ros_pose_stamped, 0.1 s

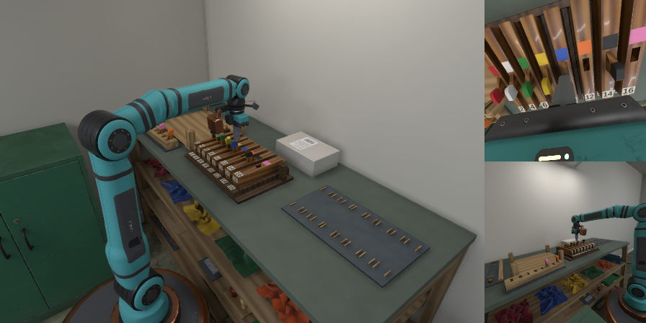R 599 194 1005, 0 1 -100, 6 -100 -1, 0. Base. Camera -12 -847 1610, 45 73 -51, 85 -53 -1
pose: {position: {x: 0.5989, y: 0.1940, z: 1.0046}, orientation: {x: -0.999, y: -0.032, z: 0.001, w: 0.003}}
gripper: {position: 0.0000}
base: {forward: 0.0000, left: 0.0000, turn_left: 0.000}

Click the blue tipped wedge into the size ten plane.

pose: {position: {x: 0.5982, y: 0.1936, z: 0.9918}, orientation: {x: -0.999, y: -0.032, z: 0.001, w: 0.003}}
gripper: {position: 0.0004}
base: {forward: -0.0002, left: 0.0002, turn_left: 0.000}
